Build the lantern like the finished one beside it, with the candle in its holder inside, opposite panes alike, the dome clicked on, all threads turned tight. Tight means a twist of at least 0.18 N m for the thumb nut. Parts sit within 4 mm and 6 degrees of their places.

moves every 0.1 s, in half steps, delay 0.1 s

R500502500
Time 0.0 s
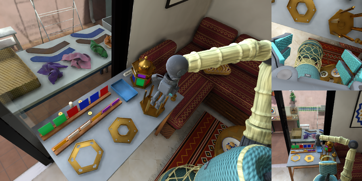C550 R554646362500600500567500574112e670578392

R500500500
R500494500e502492499
R500486500e502482499
R499478498e502474499
R501472497e502468499
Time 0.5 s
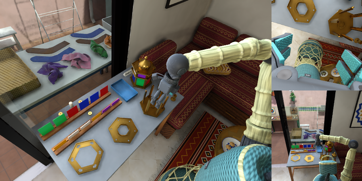C550 R554643362500600500567500574112e670575391

R500466500e502462499
R500460500e501458497
R500452500e502456496
R500454500e502456496
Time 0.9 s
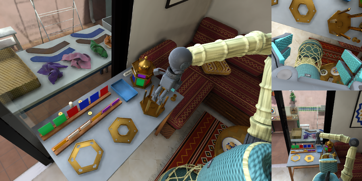C550 R554636362500600500567500574112e670569391

R502460499e501458497
R499464498e501460497
R499466498e500460500
R500462500e502458499
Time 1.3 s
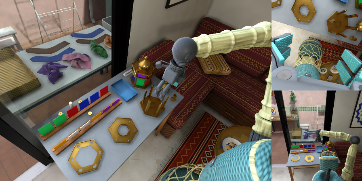C550 R553625362500600500567500574112e670557391

R500462500e502458499
R502460499e502458499
R500460500e502458499
R500462500e501458497
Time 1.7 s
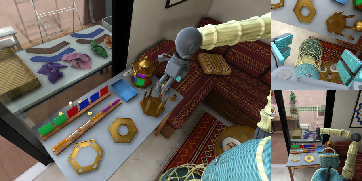C550 R554616362500600500567500574112e670548391

R500464500e501460497
R499464498e502460499
R499462498e502458499
R500462500e502458499
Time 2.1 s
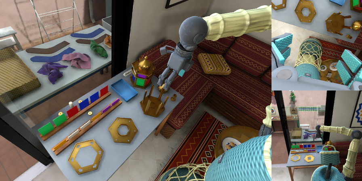C550 R553608362500600500567500574112e670542391

R502464499e502460499
R502464499e502460499
R500462500e502458499
R500460500e501458497
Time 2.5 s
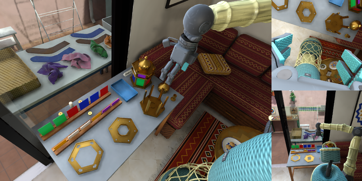C550 R554598362500600500567500574112e670530391

R499462498e501460497
R499466498e500462500
R500464500e500460500
R500462500e502458499
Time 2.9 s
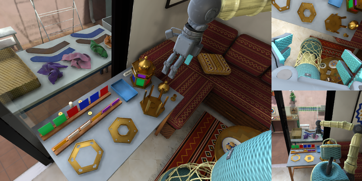C550 R554590362500600500567500574112e670524391

R500460500e501458497
R500462500e502460499
R500464500e502460499
R500464500e502460499
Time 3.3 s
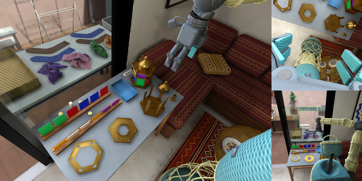C550 R554580362500600500567500574112e670513391

R501464497e501460497
R501464497e501460497
R499464498e502460499
R500468500e500460500
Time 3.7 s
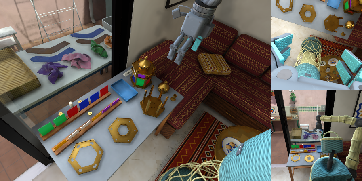C550 R554572362500600500567500574112e670504391

R500476500e499462503
R500484500e499472503
R500490500e500486500
hold
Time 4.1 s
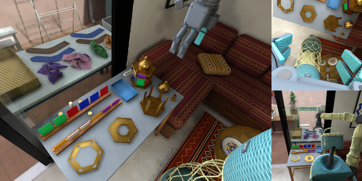C550 R554567362500600500567500574112e670498392

hold
hold
hold
B500500501
B500500503
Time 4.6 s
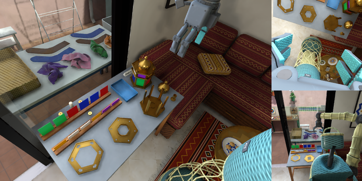C550 R554566362500600500567500575112e670498392

B500500505
B500500507
B500500509
B500500511
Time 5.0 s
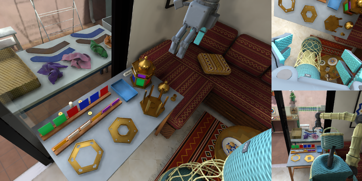C550 R552566360500600500565500576112e667498392

B500500513
B500500514
B500500515
B500500516
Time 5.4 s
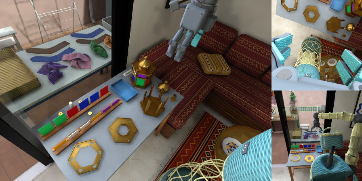C550 R548566355500600500562500578112e664498391

B500500517
B500500517
B500500516
B500500516
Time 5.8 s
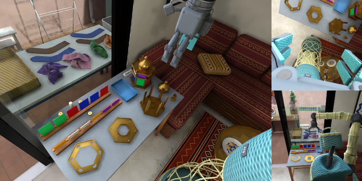C550 R543566348500600500558500582112e656498391

B500500515
B500500514
B500500513
B500500511
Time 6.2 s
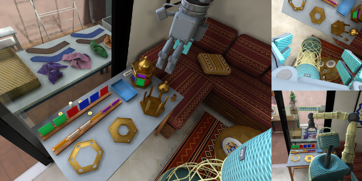C550 R538567342500600500554500584112e653498391

B500500509
B500500507
B500500505
hold
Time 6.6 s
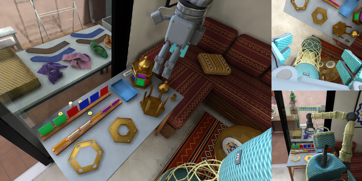C550 R537567338500600500552500585112e656498394

hold
hold
hold
hold
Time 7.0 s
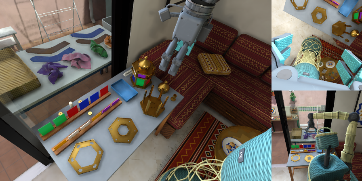C550 R540566340499600500552501585112e654498393

hold
R491506494
hold
R494504494
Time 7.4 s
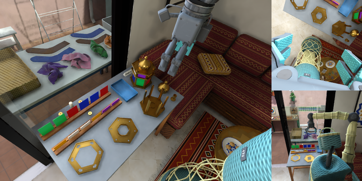C550 R540566340500600500552500585112e649498390

hold
hold
hold
hold
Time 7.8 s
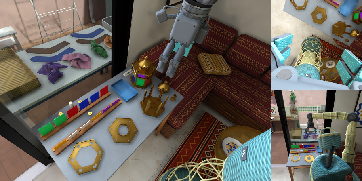C550 R538567339500600500552500585112e648498389

hold
hold
hold
R513498506
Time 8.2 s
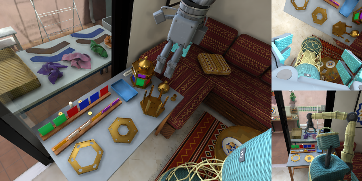C550 R537567338500600500552500585112e651498391

hold
hold
hold
hold
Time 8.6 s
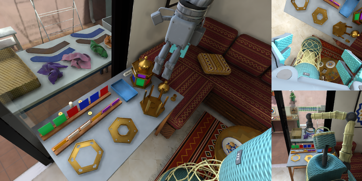C550 R536567338500600500552500585112e656498393

B501500500
B508500500
B520500500
B533500500
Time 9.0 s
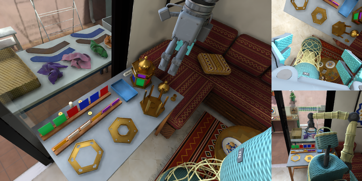C550 R539565341499600500552501585112e654498394

B543500499
B549500499
B550500500
B546500501
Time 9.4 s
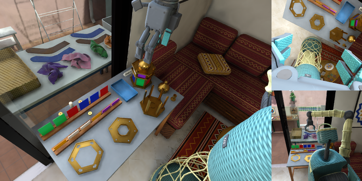C550 R515567352500600500552500585112e626499402

B539500500
B527500499
B513500499
hold
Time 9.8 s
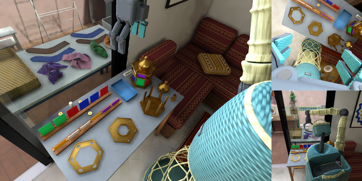C550 R504569364501600499552501585112e621497408

hold
hold
hold
hold
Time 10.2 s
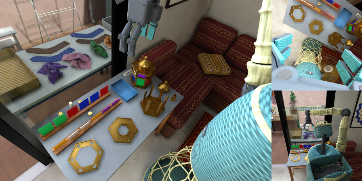C550 R511564352499600502552499586112e621496406

hold
hold
hold
hold
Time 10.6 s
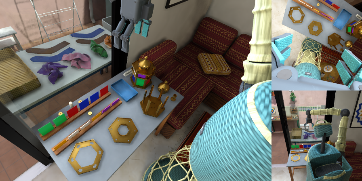C550 R507567361500600499552501585112e620497408

R500500486
B501500503
R496508519 B501500509
B501500516
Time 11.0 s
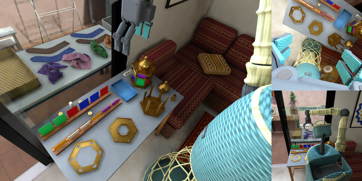C550 R505567359500600500551500586112e618497408

B501500524
B501500531
R497504495 B502500538
B503500544
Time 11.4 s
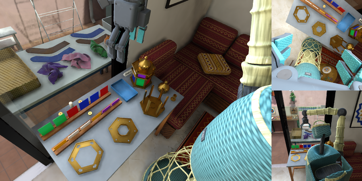C550 R501566347500600500544500590112e611497407

B503500550
B503500556
B503500562
R501500494 B503500567
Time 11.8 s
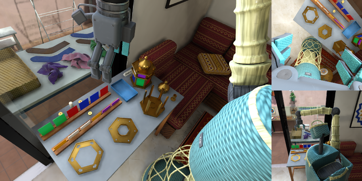C550 R491566321500600500527500596112e586497399

B503501570
B504501573
B504501577
B504501579
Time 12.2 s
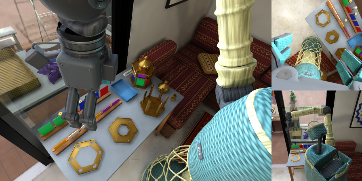C550 R486566287500600500504500600112e561497385

R502502496 B504501580
R503502498 B503501580
B503501582
B504501582
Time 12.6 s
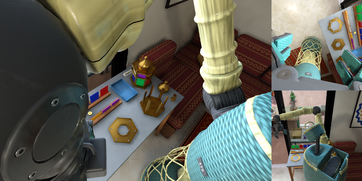C550 R489567250500600500479500598112e538497363

B504501580
B504501578
B504501577
B503500575
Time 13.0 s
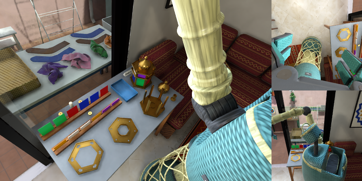C550 R501567215500600500456500590112e521497337

B503500570
B503500565
R502500503 B503500560
B502500554
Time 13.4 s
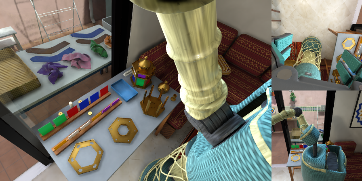C550 R518567189500600500439500579112e513497312

B502500548
B502500543
R502500503 B502500536
B502500529
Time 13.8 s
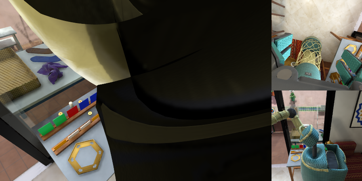C550 R531567176500600500430500571112e510497299

B501500522
B500500515
R503500505 B500500508
B503500502
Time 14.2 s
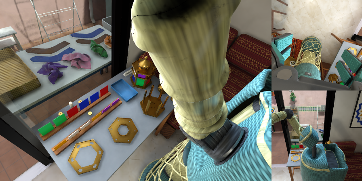C550 R537567170500600500425500566112e509497290

B508500500
B516500499
B525500499
B533500499
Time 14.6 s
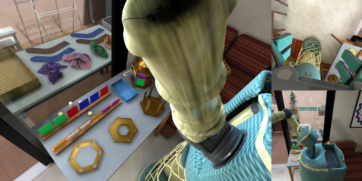C550 R533566165500600499425500566112e505497284

B539500499
B545500499
B551500499
B556500500
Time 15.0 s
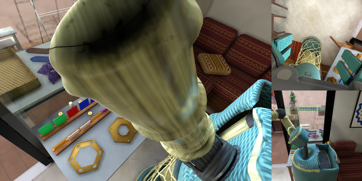C550 R520566150500600499425500566112e492497270

B559500500
B561500500
B562500501
B562500501
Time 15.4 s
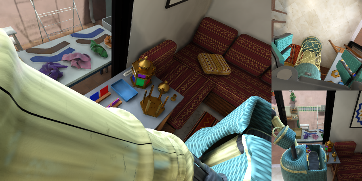C550 R502567129500600500425500566112e474497249

B561500501
B559500501
B556500501
B551500501
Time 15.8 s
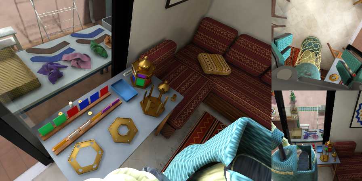C550 R487566112500600499425500566112e456498227

B546500501
B540500501
B533500500
B525500500
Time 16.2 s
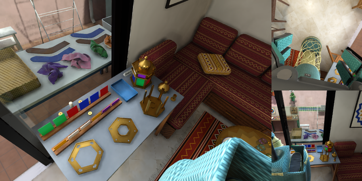C550 R472568094501600500425500566112e443498212

R516490516498500501500 B516500500
B508500500
B502500499
B500500495
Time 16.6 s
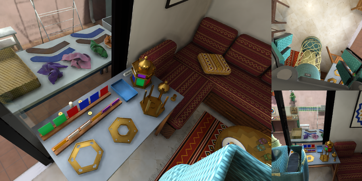C550 R470567092500600500425500566112e440498209

R502498503 B500500489
B500500482
B499500475
R497502499 B499500469
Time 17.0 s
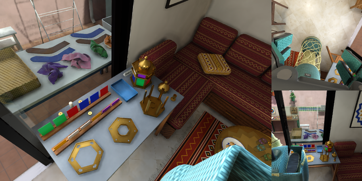C550 R464567098500600500429500570112e441498215

B500500463
R501498504 B500500458
B500500452
B500500447
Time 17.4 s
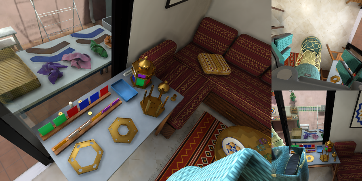C550 R450567112500600500438500579112e442498232

B500500443
B500500438
B500500434
R501498502 B500500430
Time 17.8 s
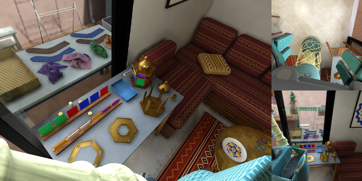C550 R434567135500600500454500589112e448498254

B500500427
B500500424
B500500422
R500500500 B500500420
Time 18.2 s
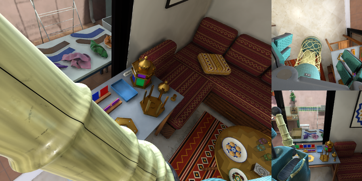C550 R421567163500600500473500596112e457498273

B500500419
B500500417
B501500417
B501500417
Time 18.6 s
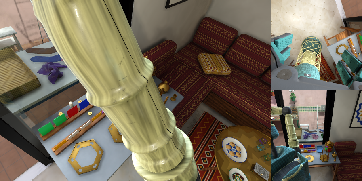C550 R413567205500600500502500600112e482498303

B500500417
B500500418
B500500419
B500500421
